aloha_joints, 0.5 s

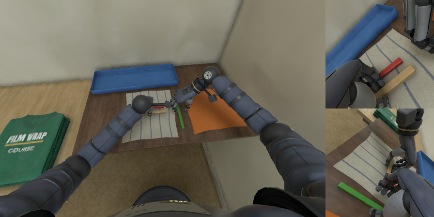R joints 43 33 -43 86 82 -81 -59, 521 -133 54, -1 1 -100, -4 100 1, 36, tips 15 22 125, 21 72 125, 4 72 126, -13 73 122, -28 74 109. L joints 31 12 -48 98 5 -83 45, 543 27 18, 0 0 -100, -100 7 0, 20, tips 15 -29 124, 21 -64 125, 4 -63 125, -13 -61 123, -27 -60 109. Torso joints 762. Base. Head -5 53. Camera 124 -6 605, 60 -5 -80, -8 -100 0
[0.534, 0.203, -0.832, 1.704, 0.079, -1.452, 0.788, 0.21, 0.015, -0.029, 0.124, 0.021, -0.064, 0.125, 0.004, -0.063, 0.125, -0.013, -0.061, 0.123, -0.027, -0.060, 0.109, 0.751, 0.570, -0.754, 1.497, 1.434, -1.415, -1.028, 0.37, 0.015, 0.022, 0.125, 0.021, 0.072, 0.125, 0.004, 0.072, 0.126, -0.013, 0.073, 0.122, -0.028, 0.074, 0.109, 0.762, 0.000, 0.000, 0.000, -0.081, 0.930]

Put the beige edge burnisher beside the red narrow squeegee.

[0.548, 0.200, -0.822, 1.724, 0.091, -1.485, 0.779, 0.23, 0.015, -0.027, 0.124, 0.021, -0.066, 0.125, 0.004, -0.067, 0.125, -0.013, -0.064, 0.122, -0.027, -0.063, 0.109, 0.746, 0.567, -0.756, 1.486, 1.431, -1.408, -1.039, 0.28, 0.015, 0.027, 0.124, 0.021, 0.069, 0.125, 0.004, 0.069, 0.125, -0.013, 0.069, 0.122, -0.028, 0.070, 0.109, 0.762, 0.000, 0.000, 0.000, -0.081, 0.930]
